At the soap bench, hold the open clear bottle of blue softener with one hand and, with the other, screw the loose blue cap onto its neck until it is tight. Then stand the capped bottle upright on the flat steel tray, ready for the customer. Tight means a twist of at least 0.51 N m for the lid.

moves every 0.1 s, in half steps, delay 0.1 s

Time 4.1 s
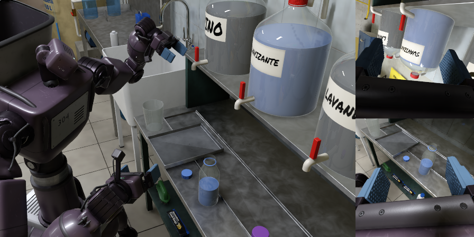C533 R469665439541518589589469466094e383709380 L496632572574548454548509587094e436680639

hold
R498490500e497486493 L498492502
R498470502498500498500e491458484 L493474503498500498500e503484496
R496452501e485432483 L491456502e505470497
R496450501e482424487 L496450501e502456498
R500458500e481430492 L502456498e500452502
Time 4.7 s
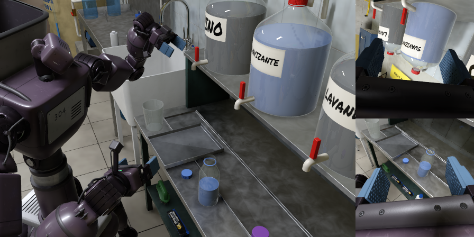C533 R468656439541518589588467466094e380696376 L495624573575547454548509587094e437674639

R504472499502500502500e480438496 L507468497e494460501
R504488499e484456497 L507484497502500502500e494474499
R502502498502500502500e491478494 L504500499
hold
hold
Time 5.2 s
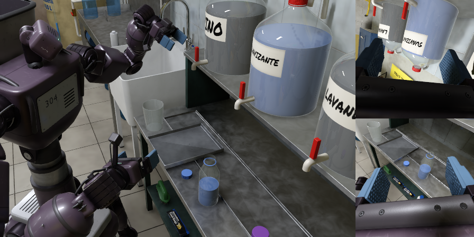C533 R469654439541518589589469466094e377687375 L496621572574549454548509587094e436669639

hold
hold
R507510507500504500500 L505516493497496506478
R513524517504508501500 L511538484492492513500
R517536528506510501500 L515558476486486520500
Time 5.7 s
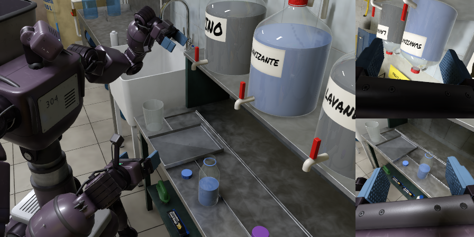C533 R471657441544517588587470462094e377688376 L498625570574551455543515589089e436670638

R522546535508514501500 L518574471483480525500
R529556540509518504500 L521588465480476529500
R530564544509518504500 L519594463478474531500
R530566546510520502500 L515594462478472529500
R530566546510520502500 L511594463480472529500
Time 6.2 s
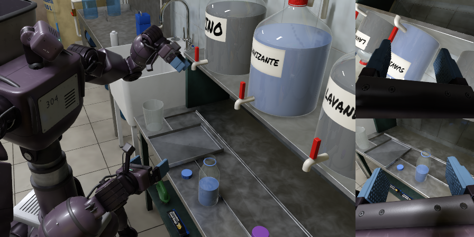C533 R477671452556511582581475448094e376699386 L502647562569561461517538591072e435678634

R532564545509520504500 L507596463482472529500
R532566545509520504500e497544560 L503596462482470529500
R530566544509520504500e495546568 L499596463483468527500
R530566544509520504500 L492596464483468527500
R530566544510520502500 L488596463483468525500
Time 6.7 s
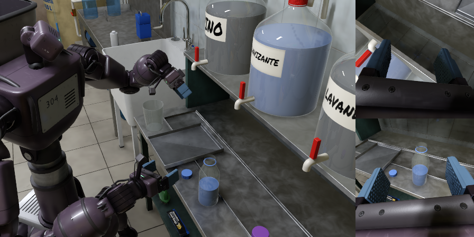C533 R486689464570506571571483432094e375710403 L503674552561572469480553582072e433692623

R530568544509520504500 L484596465483466525500
R530566544509520504500 L478596463485464526500
R531566542509520504500 L476596465485464524500
R531570540509520504500 L478596467488464522500
R532572538510520502500 L479596470488464522500
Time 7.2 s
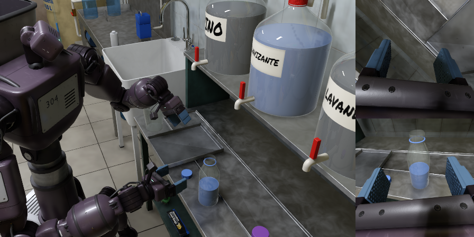C533 R494707476582503558558491419094e374719423 L497700543553581477443555561072e423708608

R532572534510520502500 L483598470488464522500
R531572528509518504500 L489598472488462522500e464530455
R530568526509514504500 L495596475490462521500e484512479
R528562524506510503500 L500592480491464517500e507494507
R524556515502506502500 L505578487494472513500e521486520
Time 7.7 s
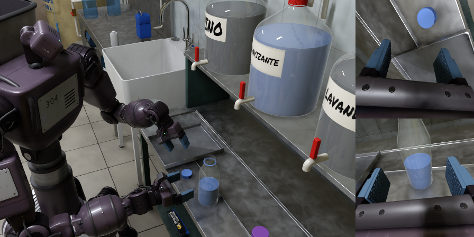C533 R502725485589500545545499411094e383717426 L495726536544589485417546531072e416714600

R517546509 L507562493496478511500e523488517
R513534505 L507544493497488508500e518490512
R507524505 L505530495e511494508
R504510503 L502514500e505496507
L500504500500500500500
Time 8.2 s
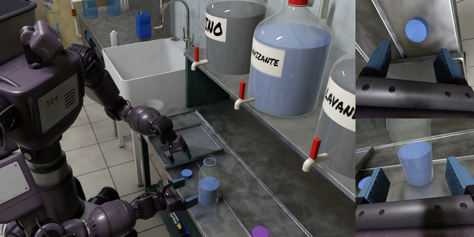C533 R505734486590500545545499411094e394711418 L497738535540591488412542521072e420712603

hold
R500500500 L500500500
R502502500 L502502500
R511504506 L505506497503500507500
R522508514 L509510494504500513500
R536510523 L514518490506500521500e553490489
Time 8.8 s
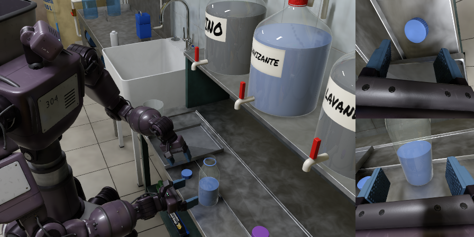C533 R507735487589500545545499411094e397710419 L497739534536593489410538521072e423712601

R546508529 L518522489509502530500e574478493
R550504528 L518526489510502532500e579474492
R547502523 L514530490508500532500e571474489
R539502519 L509528494509500530500e563476491
R535500519 L507526497507502526500e552478491
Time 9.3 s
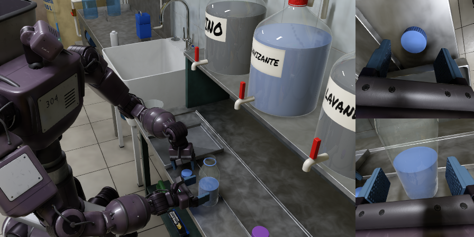C533 R518736493589500545545499411094e411704427 L501745532512599496403512523072e441705599

R529502518 L504530499505500517500e530488491
R526498513500502500500 L502534498502500509500
R519500510 L500532498
R513500506 L500524498
R508500503 L500512498500500500500
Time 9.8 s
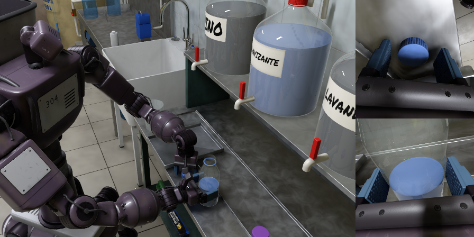C533 R526736497590500544544499410094e418700433 L502754531500600500403500524072e445705596

L500504500
hold
R500500500502500500476 L500500500500500500460
L500500500500500500460
L500500500500500500460
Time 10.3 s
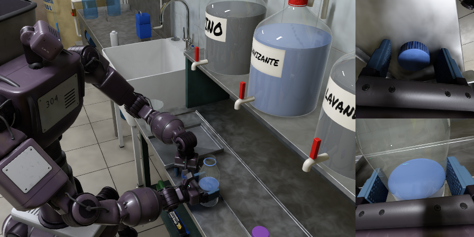C533 R526736497590500544544500410089e418700433 L502755531500600500403500524068e445705596

L500500500500500500460
L500500500500500500460
R500500500 L500500500500500500490
L500500500500500500490
L500500500500500500490
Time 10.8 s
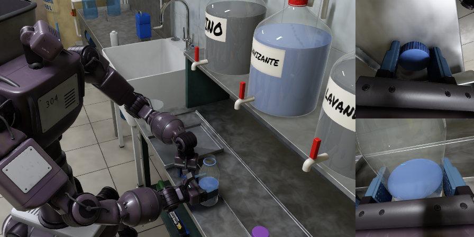C533 R526736497590500544544499410076e418700433 L502755531500600500403500524047e445705596

hold
hold
hold
hold
hold
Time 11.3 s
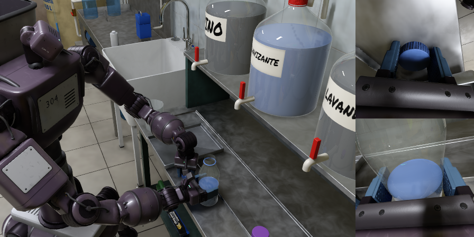C533 R526736497590500544544499410076e418700433 L502755531500600500403500524047e445705596

R500500500500500500500 L500480500
L500458502
L500434502
L500416502e534464527
L502404500e546452529
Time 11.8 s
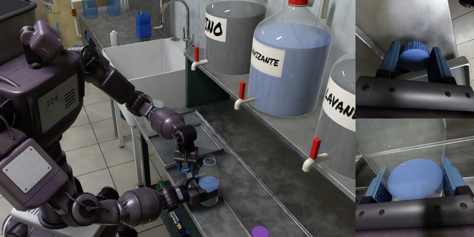C533 R526736497590500544544499410076e418700433 L502739532501600500403501524047e449701600

L502400498e554444528
L503398492e561438523
L506398487e565432514
L512400478e569428503
L516404466e571426489
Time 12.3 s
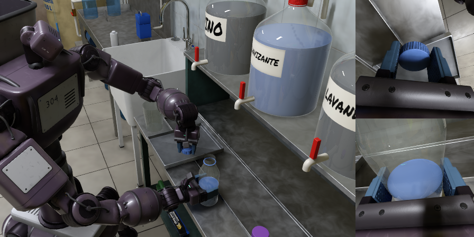C533 R526736497590500544544499410076e418700433 L504714529501600500403501524047e465684604

L525414454e576420475
L531424441e573430457
L540444428500502500500e566444439
L542466416e557458425
L544484419e543476421
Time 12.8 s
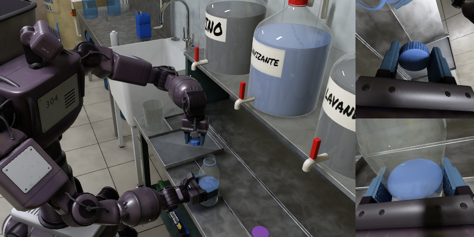C533 R526736497590500544544499410076e418700433 L513697512500600500403500524047e483667591

L540498426
L532506437
L526506448
L519506463
L515504476
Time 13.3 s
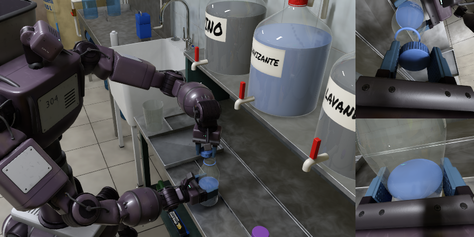C533 R526736497590500544544499410076e418700433 L522697496500600500403500524047e489666574

L506504489
L503500496
hold
hold
hold
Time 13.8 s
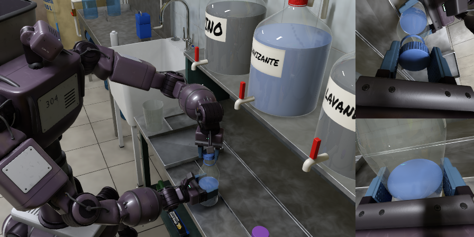C533 R526736497590500544544499410076e418700433 L522697495500600500403500524047e489666573

L501502504
L505504507
L506504509
L505506507
L502508502
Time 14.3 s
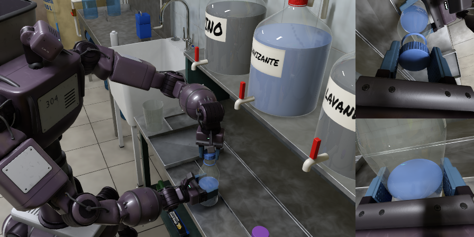C533 R526736497590500544544499410076e418700433 L523699496500600500403500524047e489666574

L500512500
L500512500
L500512500
L500512500
L500512500
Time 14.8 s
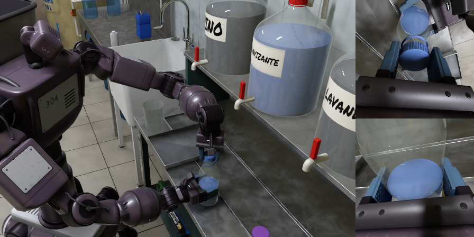C533 R526736497590500544544499410076e418700433 L523702496500600500403500524047e488667574

L500512500
L500512500
L500510500
R500500500500500500500 L500500500
hold
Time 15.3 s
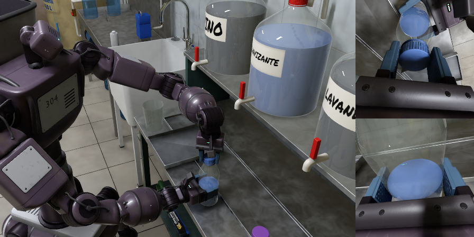C533 R526736497590500544544499410076e418700433 L523703496500600500403500524047e488668574

hold
hold
hold
hold
L500500500500506500500
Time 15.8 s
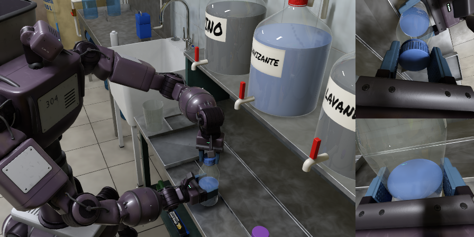C533 R526736497590500544544499410076e418700433 L523703496500600500403500524047e488668574

L500502502500534500500
L500504502500560500500
L498504502500572498500
L498504502500574498500
L500506502500574498500
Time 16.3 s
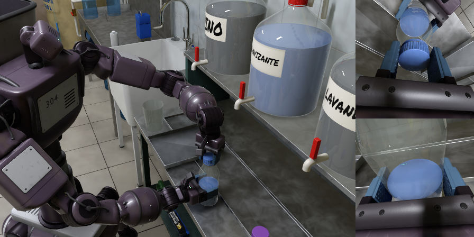C533 R526736497590500544544498410076e418700433 L523703497500600500427500568047e489664575

L500506502500574498500
L500504502500574498500
L500504502500574498500
L500504502498574498500
L500504502498574498500
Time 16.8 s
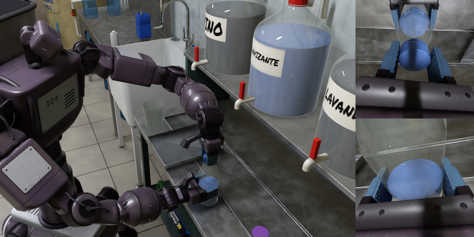C533 R526736497590500544544498410076e418700433 L523703497500600500487500599047e491660577

L502506502498576498500
L502504500498576498500
L502504500498574498500
L502504502498574498500
L502504502498574500500
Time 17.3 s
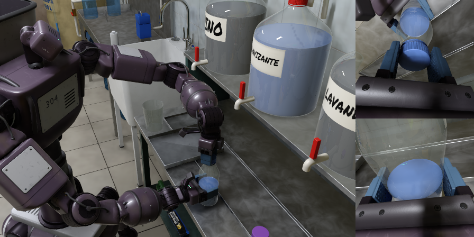C533 R526736497590500544544498410076e418700433 L523703498500600501553499585047e492656577

L502504500498574500500
L502504500498574500500
L502504500498574500500
L502504500498574500500
L502506500498576500500
